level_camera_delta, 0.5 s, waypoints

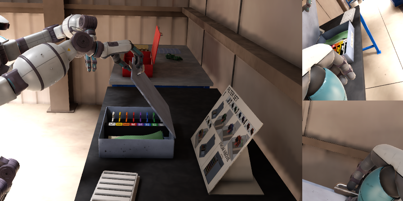R -67 341 1390, 46 77 44, 84 -53 5, 15, tips 21 40 153, 30 76 154, 6 75 154. L -327 464 1830, -1 100 0, -36 0 93, 69, tips 21 -13 153, 30 -103 154, 6 -103 154. Base. Camera 1535, 1 34 94, 100 -3 0

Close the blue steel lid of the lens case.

R462531500500494492498t501501500i500500500m500501500 L500500500500500500501t500500500i500500500m500500500 B500500500
